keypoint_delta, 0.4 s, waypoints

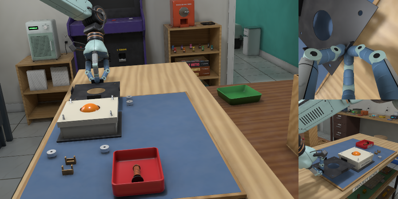R -205 321 1087, 5 82 -57, -6 57 82, 0, tips 0 -13 146, 6 3 145, -4 3 145. Base. Camera 388, -2 35 94, 100 6 0

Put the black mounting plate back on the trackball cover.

R501462483502477468497520529t500529480i467481467m533480466 B500500500
